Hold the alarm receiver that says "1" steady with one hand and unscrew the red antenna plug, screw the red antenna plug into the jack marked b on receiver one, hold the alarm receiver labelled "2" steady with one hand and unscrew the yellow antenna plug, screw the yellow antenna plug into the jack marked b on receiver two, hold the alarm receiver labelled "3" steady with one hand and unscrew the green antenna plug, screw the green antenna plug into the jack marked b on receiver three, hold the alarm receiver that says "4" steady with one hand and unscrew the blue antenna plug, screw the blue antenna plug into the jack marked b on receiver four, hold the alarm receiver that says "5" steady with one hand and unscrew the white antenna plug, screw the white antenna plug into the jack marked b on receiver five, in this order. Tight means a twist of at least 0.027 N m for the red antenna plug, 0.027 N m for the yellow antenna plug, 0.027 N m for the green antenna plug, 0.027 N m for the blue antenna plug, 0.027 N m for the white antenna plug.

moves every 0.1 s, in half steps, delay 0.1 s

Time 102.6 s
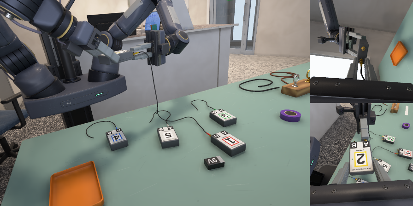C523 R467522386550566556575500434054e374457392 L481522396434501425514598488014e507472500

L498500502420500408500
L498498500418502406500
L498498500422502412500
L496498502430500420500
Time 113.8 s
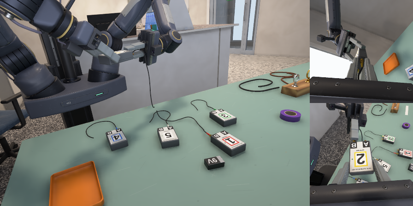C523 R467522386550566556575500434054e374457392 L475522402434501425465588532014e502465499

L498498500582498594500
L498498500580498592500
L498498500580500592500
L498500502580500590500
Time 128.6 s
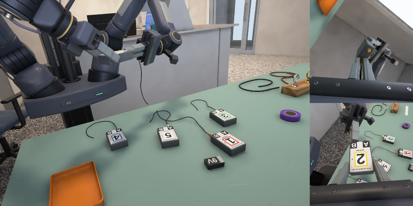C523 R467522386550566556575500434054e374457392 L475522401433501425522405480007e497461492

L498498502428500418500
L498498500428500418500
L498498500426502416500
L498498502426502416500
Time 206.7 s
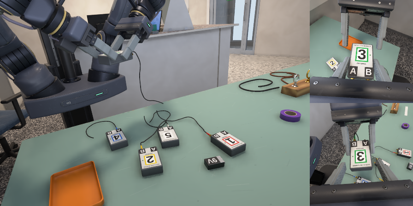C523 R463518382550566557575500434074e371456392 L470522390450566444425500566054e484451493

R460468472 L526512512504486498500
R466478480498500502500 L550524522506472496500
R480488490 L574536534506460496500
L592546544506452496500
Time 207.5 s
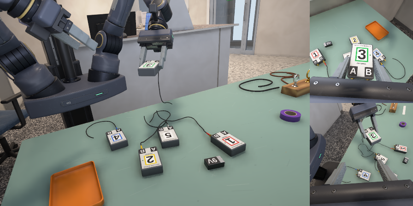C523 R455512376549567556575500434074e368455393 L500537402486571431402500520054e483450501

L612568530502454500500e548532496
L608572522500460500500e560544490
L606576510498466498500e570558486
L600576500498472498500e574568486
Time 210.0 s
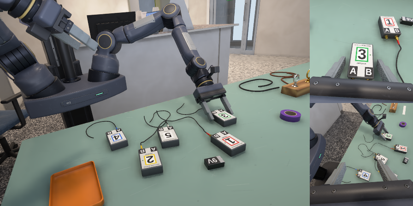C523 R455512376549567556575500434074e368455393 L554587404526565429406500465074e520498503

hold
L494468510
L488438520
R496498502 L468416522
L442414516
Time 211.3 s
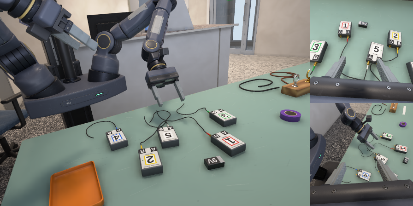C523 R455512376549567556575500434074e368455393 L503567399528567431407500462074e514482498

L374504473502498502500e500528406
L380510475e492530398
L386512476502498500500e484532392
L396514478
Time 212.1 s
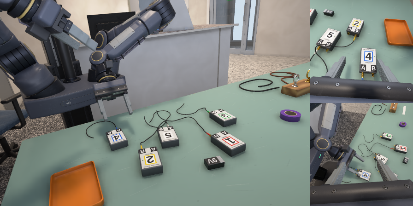C523 R455512376549567556575500434074e368455393 L461572390529568433408500460074e505494458

L472506494
L488502498502500500500
L498498502
hold
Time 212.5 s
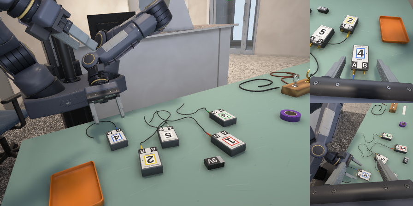C523 R455512376549567556575500434074e368455393 L457573389529569433408500460074e503495455

L500502502
L504518492
L510534484
L512542480
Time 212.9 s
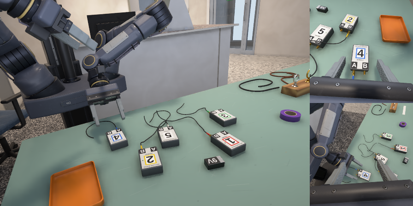C523 R455512376549567556575500434074e368455393 L458577387529569434408500460074e503498454

L510540482
L506534484
L504528488
L502522492
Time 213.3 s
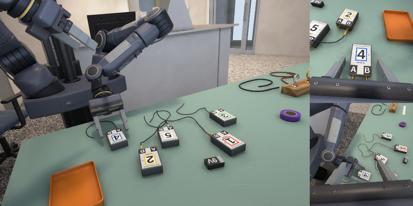C523 R455512376549567556575500434074e368455393 L460584383529569433408500460074e503504451

L504514496
L502506498
hold
hold
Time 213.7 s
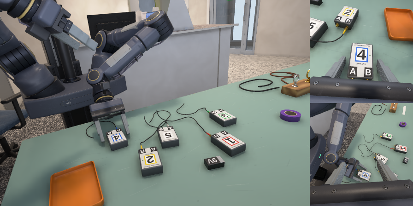C523 R455512376549567556575500434074e368455393 L460587382529569433408500460074e503506451

L498498502500500500460
L498498502500500500460
L500498502498500500460
hold
L500500502
L498500502500500500460
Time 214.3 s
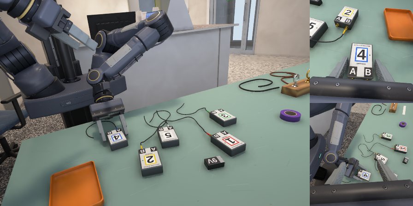C523 R455512376549567556575500434074e368455393 L460587382529568433408500460054e504506451

L498500502500500500490
L498500502500500500490
L500500502500500500490
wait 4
L500478502500502500500
L500452502500506500500
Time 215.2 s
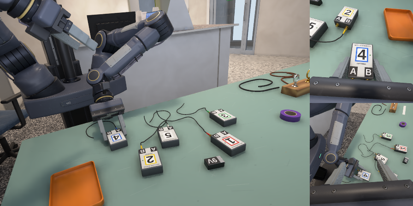C523 R455512376549567556575500434074e368455393 L460585383529568433408500461054e504505451

L502424502492510498500
L506402504484514494500
L508386506482522494500
L510380506484534496500e522418604
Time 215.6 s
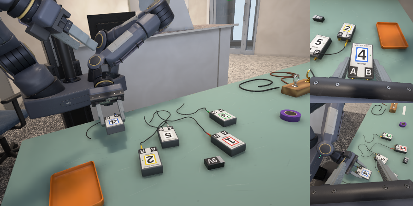C523 R455512376549567556575500434074e368455393 L461566383523562425404500471054e506491462

L514382508486548498500e521414636
L518390510488558498500e503410648
L516408514494558500500e479414628
L514428514498554500500e450410588
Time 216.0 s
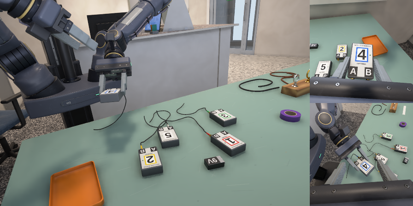C523 R455512376549567556575500434074e368455393 L465544385493556417400500508054e506472490

L514434510500550500500e416400546
L514436510502548500500e400404516
R500500502 L514440512506546498500e418432500
R510506508 L514440512506544496500e448462492
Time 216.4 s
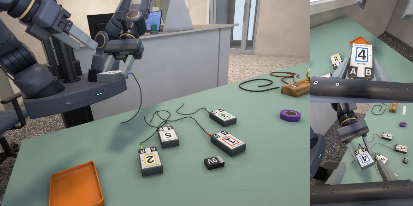C523 R455512376549567556575500434074e368455393 L467531387465557426410500543054e489454496

R524514516 L512452516512542492500
R530516520 L510460514516536490500
R526514520 L508468510516528490500
R516508514 L504480506510516492500
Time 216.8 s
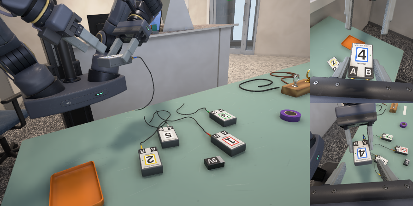C523 R461515379549567556575500434074e371456392 L470522390452566443424500564054e484451493

hold
L498498502
L498498502500500500500
R498500500
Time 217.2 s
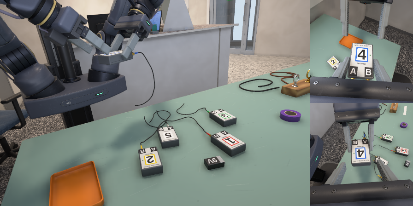C523 R462515380549567556575500434074e372456392 L471521390452568445425500566054e484450493

hold
hold
R498498502
R500500504
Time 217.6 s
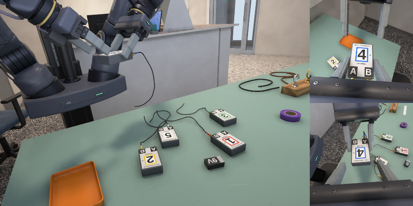C523 R462516380549567556575500434074e372456392 L471521390452568445425500566054e484450493

R508512514
R516524524502500498500
R518526526
R516522522
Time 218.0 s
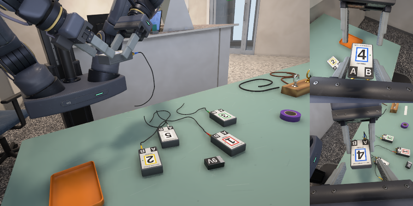C523 R465520383549566556575500434074e373457392 L471522390452568445425500566054e484451493

R512516518
R506510512
R502504506
hold
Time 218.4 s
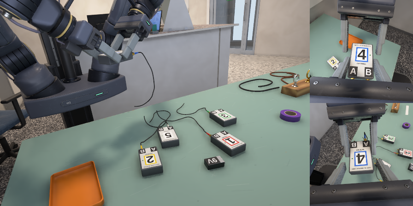C523 R467522386549566556575500434074e374457392 L471521390452568445425500566054e484450493

hold
R498498502500500500460
R498498502500502500460
R498498500500500498460
R498498500500500498500
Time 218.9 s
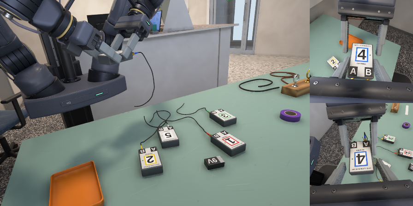C523 R467522386550566556575500434066e374457392 L471521390452568445425500566054e484450493

R498498502500500500460
R498498502500500500460
R500498502500500500490
R500498502500500500490
R498498502500500500490
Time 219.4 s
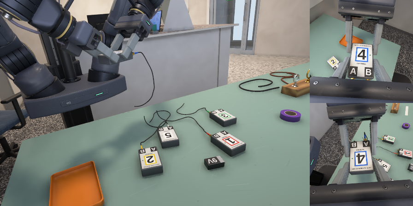C523 R467522386550566556575500434054e374457392 L471521390452568445425500566054e484451493

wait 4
L498500500500500500512
hold
hold
L500498502
hold
hold
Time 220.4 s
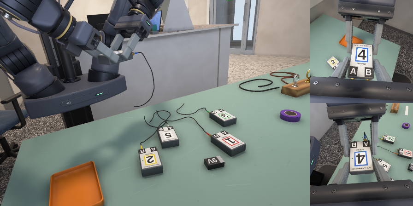C523 R467522386550566556575500434054e374457392 L471521390451568445425500567066e484451493

L500500504498500502500
L506500512494500506500
L514500520486500512500
L520500530478500518500
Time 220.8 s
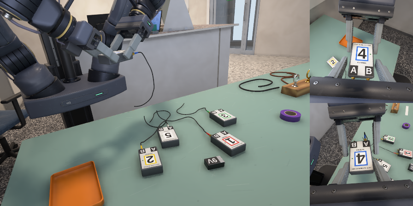C523 R466522386550566556575500434054e374457392 L472522391449565443425500566066e485451495

L526500534472500524500
L528498536466500530500
L524498532462500534500
L518498522462500534500
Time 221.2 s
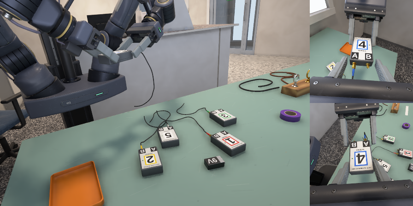C523 R467522386550566556575500434054e374457392 L477522398439541432425500566066e494457502

L512498512464500530460
L512498502470500526460
L512498494474500522460
L512500488482500516500
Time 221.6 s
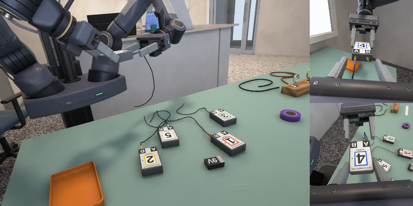C523 R467522386550566556575500434054e374457392 L481522400434510425425500566066e505469503

L508500488488500510500
L504498494494500504460
hold
L498498502500500500500
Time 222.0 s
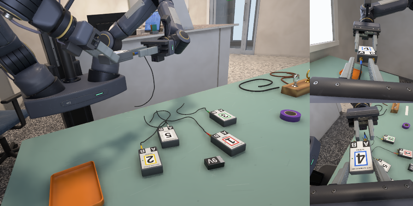C523 R467522386550566556575500434054e374457392 L483522398434500425425500566026e508473502

hold
hold
hold
L496498498468500462500
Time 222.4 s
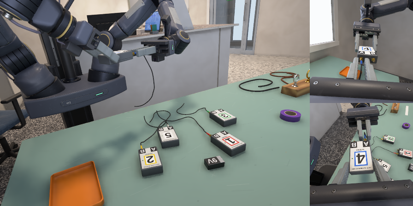C523 R467522386550566556575500434054e374457392 L483522398434500425425500566014e508473502

L494498498436500424500e514520514
L494500498422500410500
L494500498418500406500
L494498498420500408500
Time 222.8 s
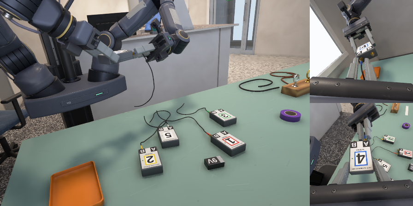C523 R467522386550566556575500434054e374457392 L482522397434500425448572546014e511477505

L494498498420500410500
L494498498420500410500
L494498496422500410500
L494498498432500420500
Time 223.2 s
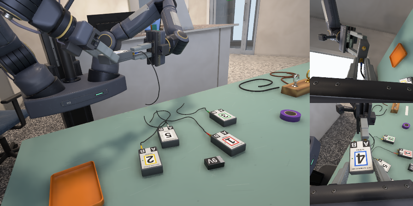C523 R467522386550566556575500434054e374457392 L481522396434500425508599493014e515484509

L496498498444500434486
L496498500466500460500
hold
hold
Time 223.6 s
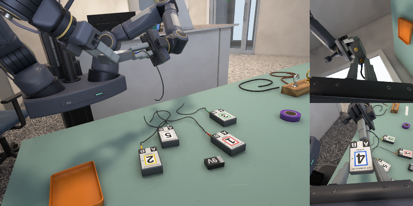C523 R467522386550566556575500434054e374457392 L481522396434500425538587467014e516487511

L498500500500500500500
hold
L498498502
hold
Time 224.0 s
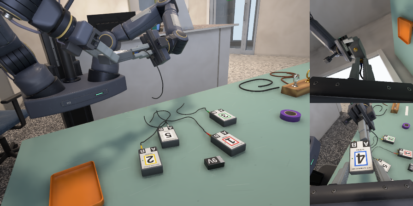C523 R467522386550566556575500434054e374457392 L481522396434500425538587467007e516488511

hold
hold
R498500500 L498498500532500536500
L498498500562500572500
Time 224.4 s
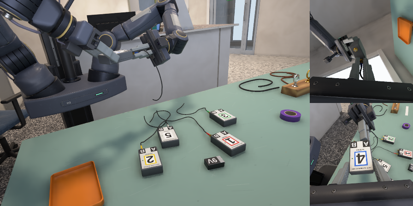C523 R467522386550566556575500434054e374457392 L481522396434500425529592475007e516486510

L496498500576500588500
L496498502578500588500
L498498502576500588500
L498498502578500590500
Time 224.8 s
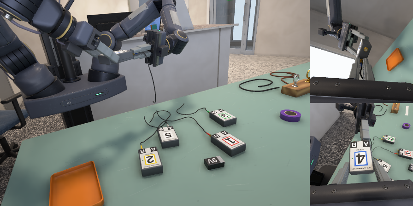C523 R467522386550566557575500434054e374457391 L481522396434500425467590529007e512479505

L498498500578500590500
L498498500578500588500
L498498502578500590500
L498498502578500590500e490486486
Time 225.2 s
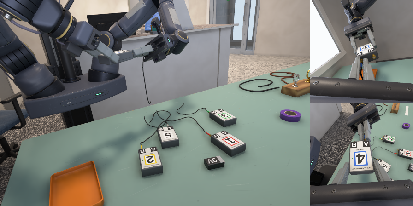C523 R467522386550566556575500434054e374457391 L481522396434500425427524564007e509474501

L498498502576500588500
L498498502576500586500
L498498502576500586500
L498498502576500588500
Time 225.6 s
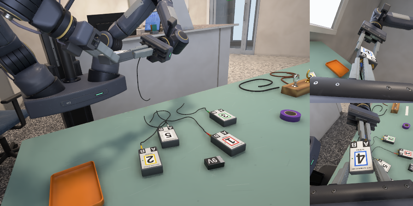C523 R467522386550566557575500434054e374457391 L481522396434500425439442554007e506471498

L498498502578500588500
L498498502578500590500
L498498502578500588500
L498498504576500586500
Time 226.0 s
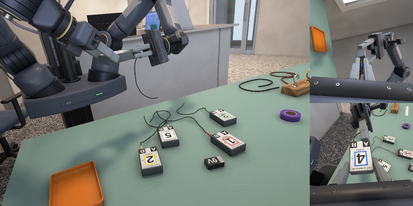C523 R467522386550566557575500434054e374457391 L481522396434500425493400506007e504468495

L498498504568500578500
L498498504556500566500
L500498502534500538500
L500498502512502514500
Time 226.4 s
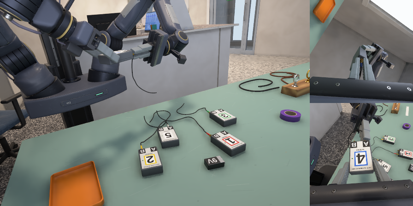C523 R467522386550566557575500434054e374457391 L481522396434500425537413467007e502466494

hold
hold
hold
L498498502498500498510
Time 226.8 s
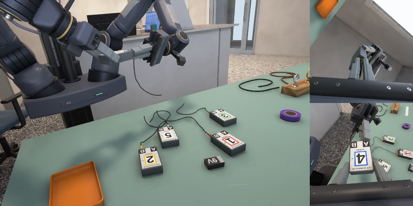C523 R467522386550566557575500434054e374457391 L481522396434500425538414466007e503467493

L498498502498500498507
L498498504500500500500
L498498504500500500500
hold
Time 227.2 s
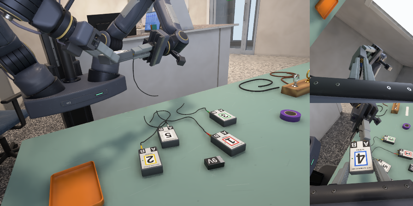C523 R467523386550566556575500434054e374457391 L481522396434500425538414466014e502466494

hold
L498498500494500494500
L498498500466500462500e510510508
L498498500438500428500
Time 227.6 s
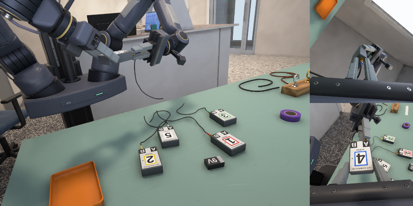C523 R467522386550566556575500434054e374457392 L481522396434500425528407475014e503467494

L500500502422500410500
L498500502420500408500
L498498502420500408500
L496498500418500406500
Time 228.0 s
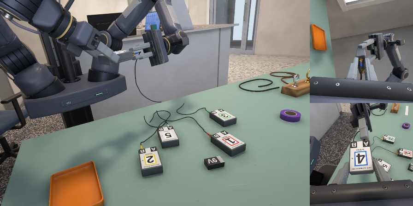C523 R467522386550566556575500434054e374457392 L481522396434500425464412531014e505469497

L498498500420500408500
L498500500420500408500
L498500502420500408500e516522516
L498498502418502406500
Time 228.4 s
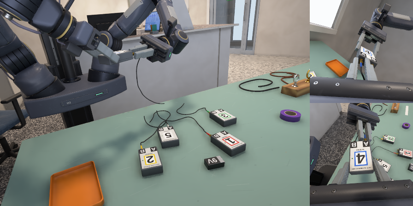C523 R467523386550566556575500434054e374457392 L481522396434500425426482565014e508472500

L498498502420500406500
L496498500418500408500
L496498500418500408500
L498498502420500406500
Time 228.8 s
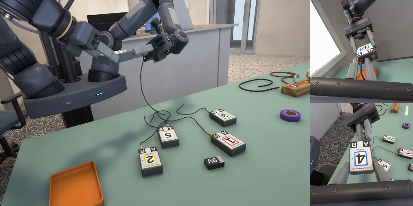C523 R467522386550566556575500434054e374457392 L481522396434500425443566550014e511476504

L498498502420500408500e518530520
L498500502420502408500
L498500500420502408500
L498498500420500408500
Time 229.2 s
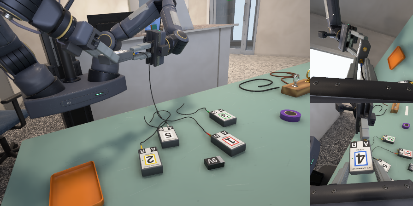C523 R467522386550566556575500434054e374457392 L481522396434500425503600498014e514483508

L498498500418500406500
L498498502418500406500
L498498502420500410500
L498498502422500412500
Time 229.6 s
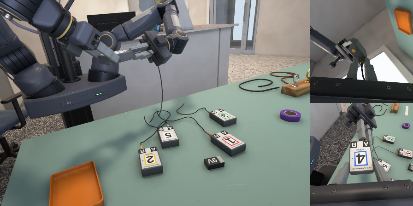C523 R467522386550566556575500434054e374457392 L481522396434500425560559446014e518492513

L498498500430500418500
L498498500444500434486
L496498502468500462500
hold
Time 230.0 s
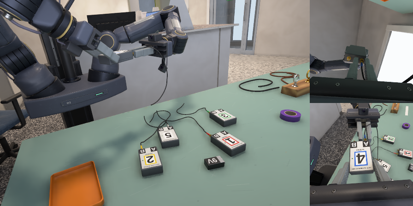C523 R467522386550566556575500434054e374457392 L481522396434500425575501434013e520499515

L498498502498500498500
hold
hold
hold
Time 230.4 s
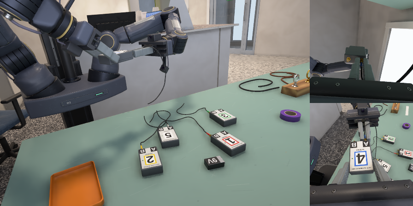C523 R467522386550566556575500434054e374457391 L481522396434500425575500434007e520500516

hold
L496498500532500538500
L496498500566500576500
L496498502580500592500
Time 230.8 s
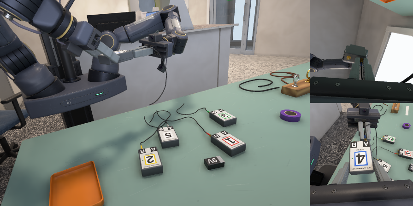C523 R467522386550566556575500434054e374457391 L481522396434500425570535438007e519495514

L496498502578500590500
L496498502580500592500
L496498500580500592500
L496498500578502590500
